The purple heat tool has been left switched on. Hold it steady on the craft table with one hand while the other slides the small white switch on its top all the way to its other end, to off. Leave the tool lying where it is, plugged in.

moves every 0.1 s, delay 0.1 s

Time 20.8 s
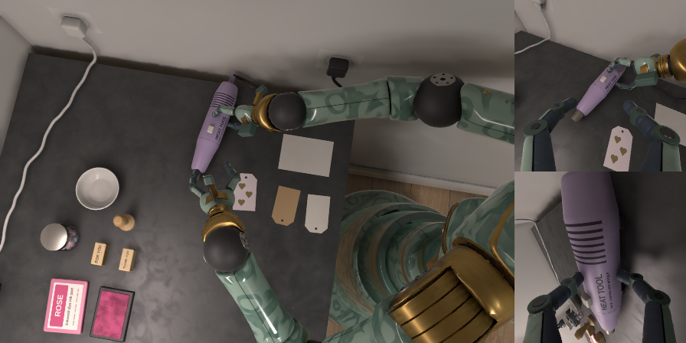C579 R481729317430570513564570470029t500480596i500519596e573685310 L478703286482557580598500522044t500528596i500473597e520703204

hold
Ri500495499
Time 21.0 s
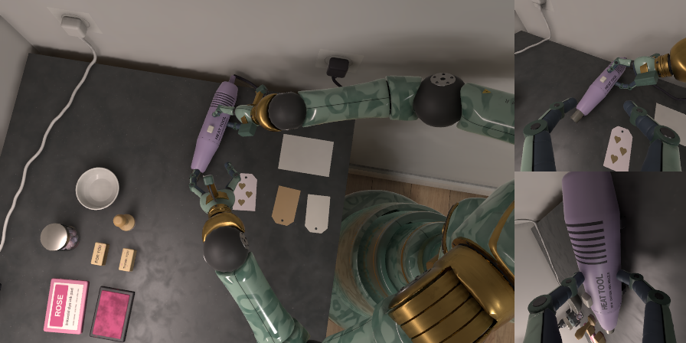C579 R481728317430570513565570470028t500481596i500520596e573685311 L478703286482557580598500522044t500528596i500473597e520703204

hold
Rt500504499i500498500
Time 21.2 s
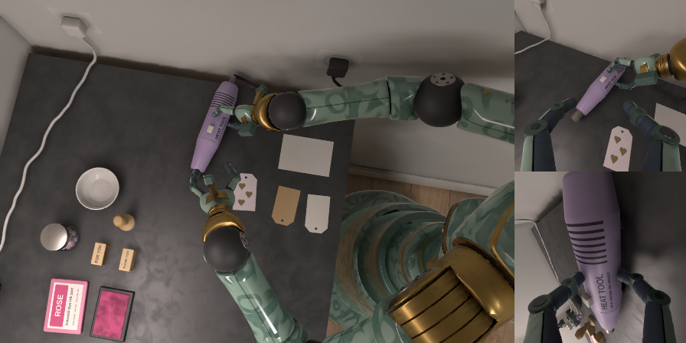C579 R481728317430570513565570470028t500481596i500520596e573685311 L479703286482557580598500522044t500528596i500473597e520703204

Rt500499500i500500501
Rt500498500i500502500
Rt500496500i500504500
Rt500490500i500511500
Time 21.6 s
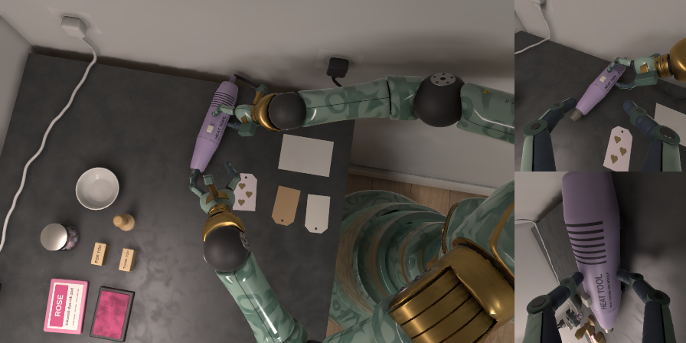C579 R481729317430570513565570470031t500479596i500520597e573685311 L479703286482557580598500522044t500528596i500473597e520703204

Rt500488500
Rt500491500
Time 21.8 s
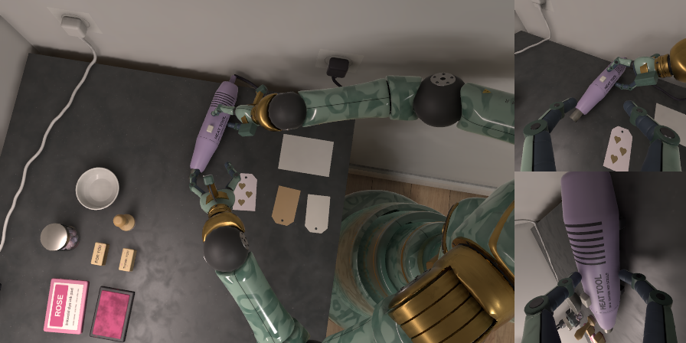C579 R481729317430570513565570470037t500475596i500524597e573685311 L479703286482557580598500522044t500528596i500473597e520703204

Rt500497500
hold
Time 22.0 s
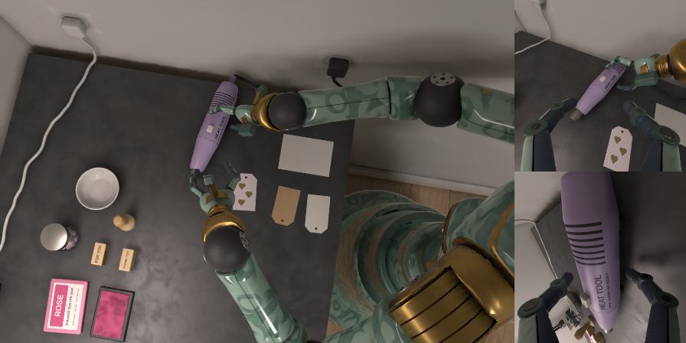C579 R481729317430570513565570470051t500468596i500530597e573685311 L479703286482557580598500522044t500528596i500473597e520703204

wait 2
R501501499
R501502499
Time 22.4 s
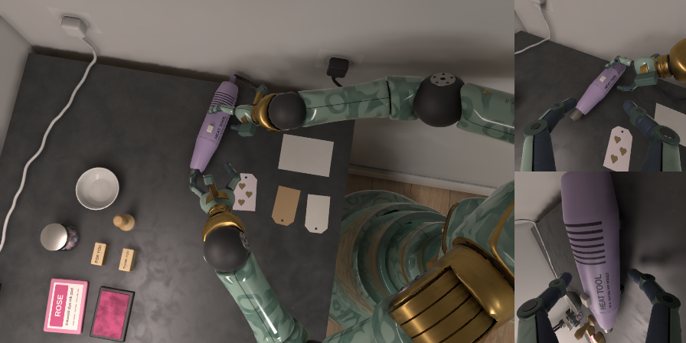C579 R481729317430570513565570470053t500468596i500531597e573685310 L479703286482557580598500522044t500528596i500473597e520703204

R501501500
R500500502
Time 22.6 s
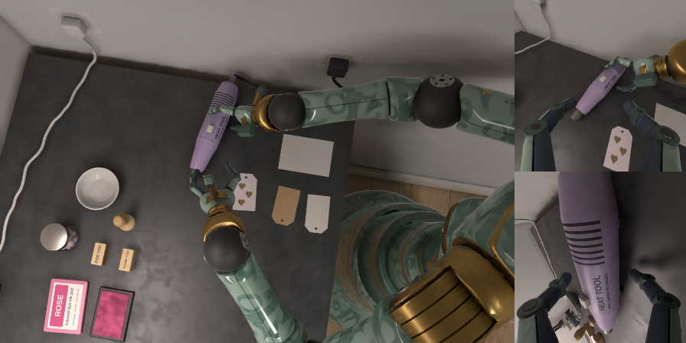C579 R481729317430570513565570470053t500468596i500531597e573685310 L478703286482557580598500522044t500528596i500473597e520703204

R499500503
R499500503
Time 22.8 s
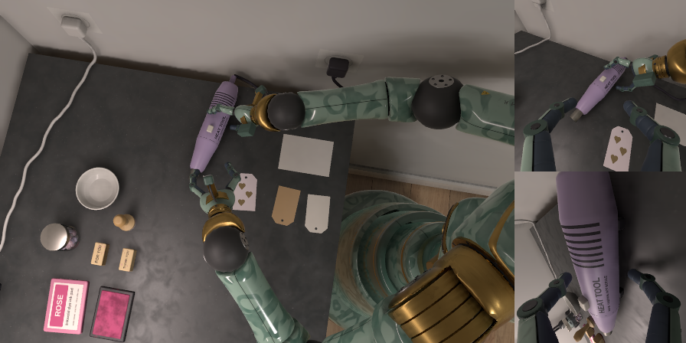C579 R480730317430570513565570470053t500468596i500531597e572684309 L479703286482557580598500522044t500528596i500473597e520703204

R500499503
R500499502
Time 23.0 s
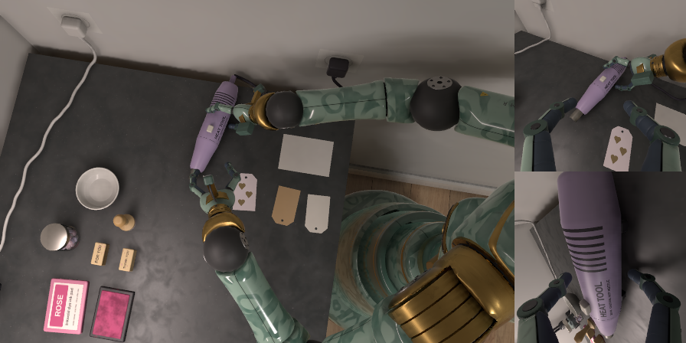C579 R480730318430570513565570470053t500468596i500531597e571684308 L478703286482557580598500522044t500528596i500473597e520703204

R501499501
R501499500
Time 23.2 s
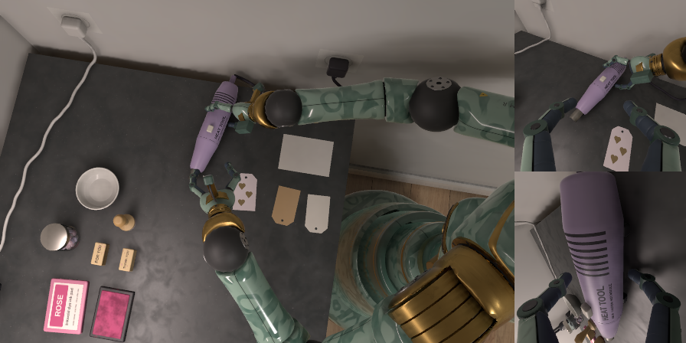C579 R479730319430570513565570470053t500468596i500531597e571683308 L479703286482557580598500522044t500528596i500473597e520703204

hold
hold
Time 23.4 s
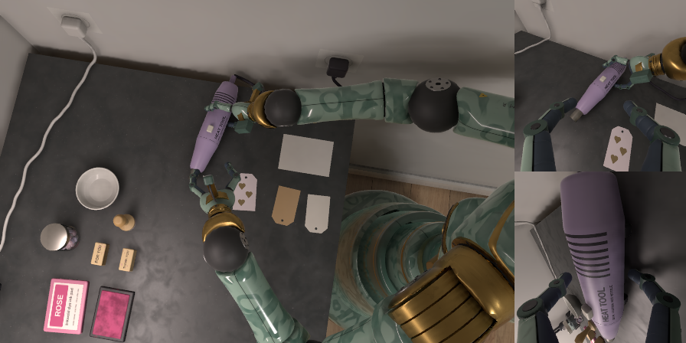C579 R479730319430570513565570470053t500468596i500531597e570683308 L479703286482557580598500522044t500528596i500473597e520703204

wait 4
R503498499
hold
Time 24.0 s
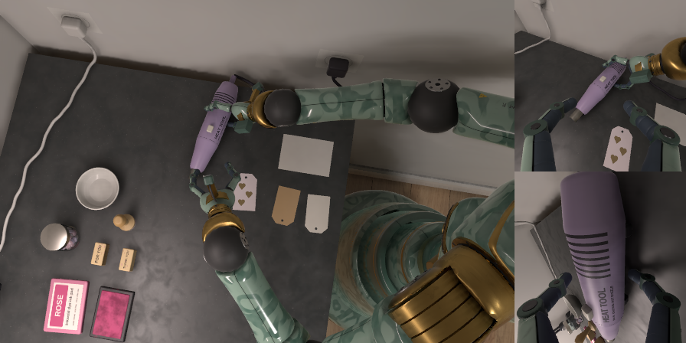C579 R479730319430570513565570470053t500468596i500531597e571683308 L478703286482557580598500522044t500528596i500473597e520703204

hold
R502499500
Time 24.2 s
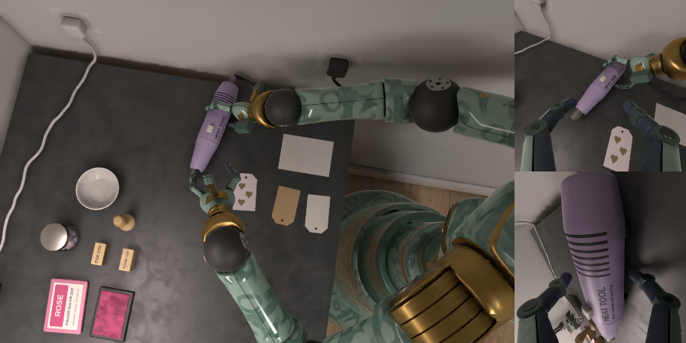C579 R479730319430570513565570470053t500468596i500531597e571683308 L479703286482557580598500522044t500528596i500473597e520703204

Rt500506500i500495500
hold
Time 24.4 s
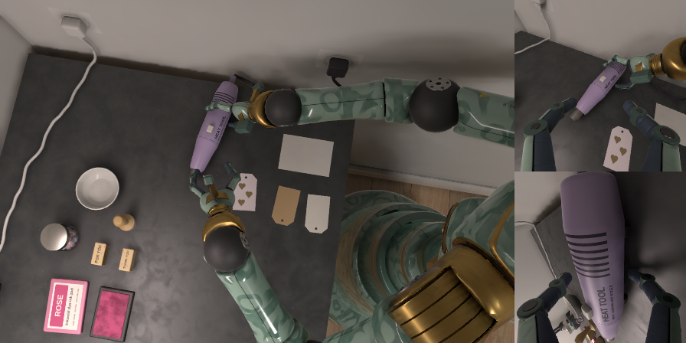C579 R480730319430570513565570470053t500468596i500531597e571683308 L479703286482557580598500522044t500528596i500473597e520703204

Ri500495500
Rt500503500i500495500
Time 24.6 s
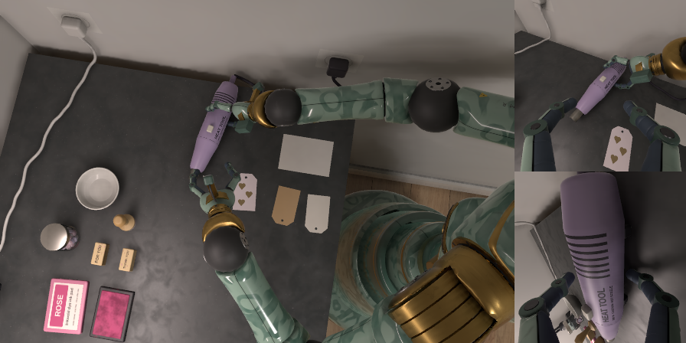C579 R479730319430570513565570470046t500472596i500528597e571683308 L478703286482557580598500522044t500528596i500473597e520703204

Rt500504500i500495500
Rt500504500i500499500
Rt500501500i500499500
Rt500516496i500476493
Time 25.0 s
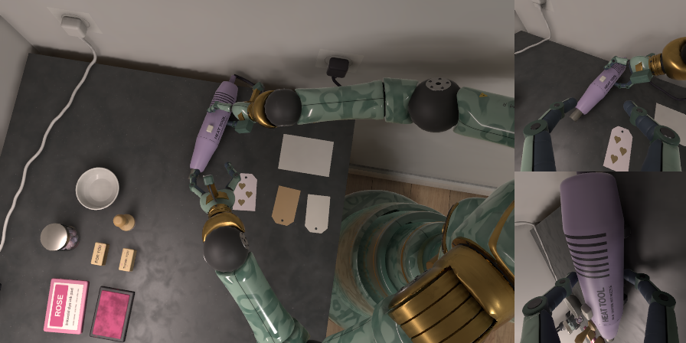C579 R479730319430570513565570470041t500474597i500527597e571683308 L479703286482557580598500522044t500528596i500473597e520703204

Rt500529488i500459478
Rt500537478i500453462
Ri500455464
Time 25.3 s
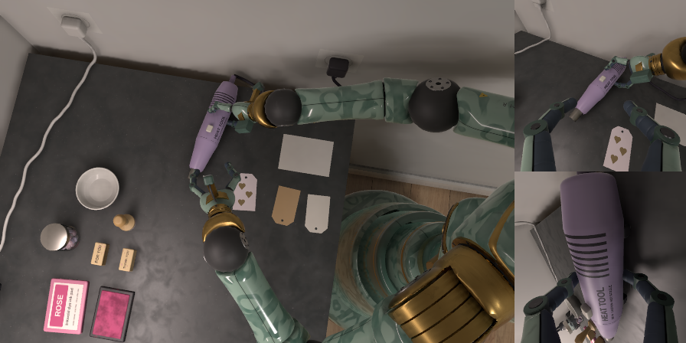C579 R479730319430570513565570470036t500476596i500523596e571683308 L479703286482557580598500522044t500528596i500473597e520703204

Rt500537477i500454463
Rt500536478
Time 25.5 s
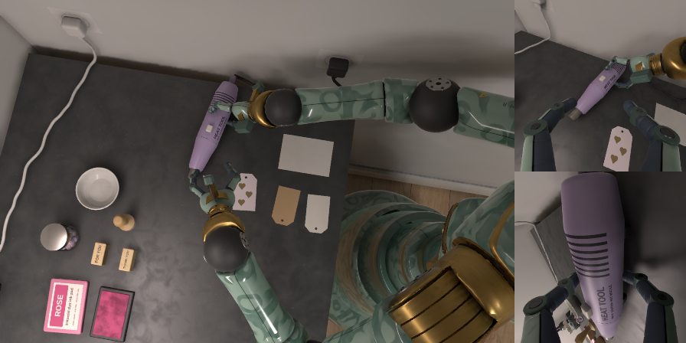C579 R479730319430570513565570470035t500477596i500523596e571683308 L479703286482557580598500522044t500528596i500473597e520703204

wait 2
R502499496
R502499493
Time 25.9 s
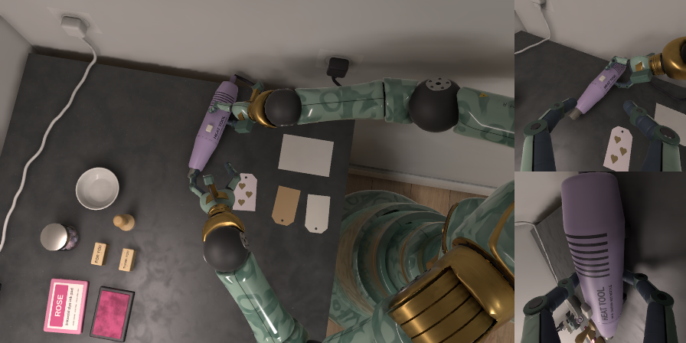C579 R479730319430570513565570470035t500477596i500523596e571683308 L479703286482557580598500522044t500528596i500473597e520703204

R502499490
R502499488
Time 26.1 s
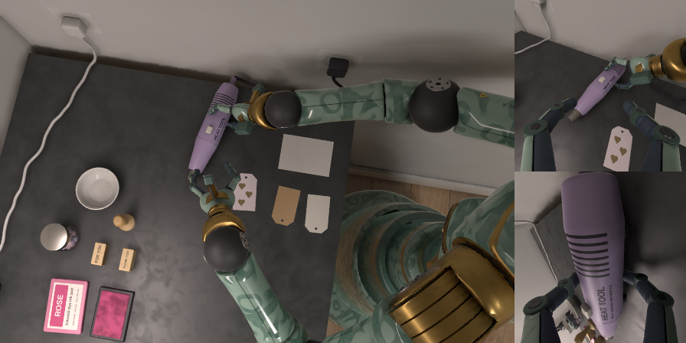C579 R479730317430570513565570470035t500477596i500523596e571684308 L479703286482557580598500522044t500528596i500473597e520703204

R502499487
R501499488
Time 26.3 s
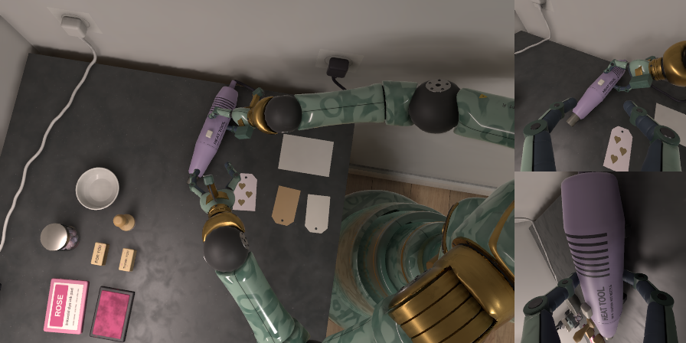C579 R479730315430570513565570470035t500477596i500523596e571684307 L479703286482557580598500522044t500528596i500473597e520703204

R501499491
R501499494
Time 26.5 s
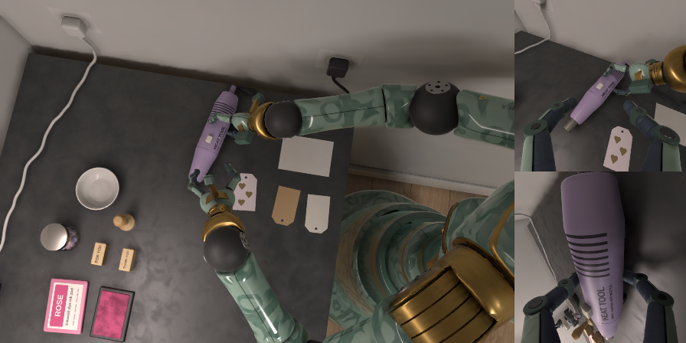C579 R479730313430570513565570470035t500477596i500523596e571685307 L479703286482557580598500522044t500528596i500473597e520703204

R502499497
hold
